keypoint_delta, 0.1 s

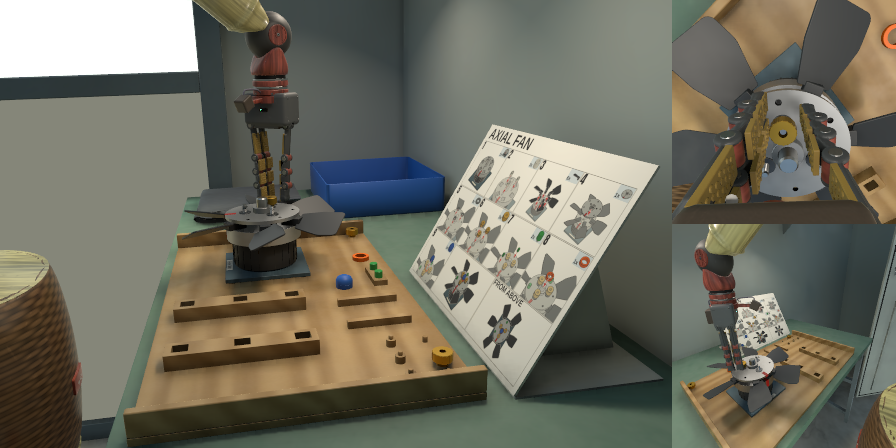R -123 237 1076, -1 100 -1, 89 1 -46, 29. Base. Camera 387, -1 28 96, 100 3 0

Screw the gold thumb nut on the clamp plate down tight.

R489500495506500500498499504 B500500500
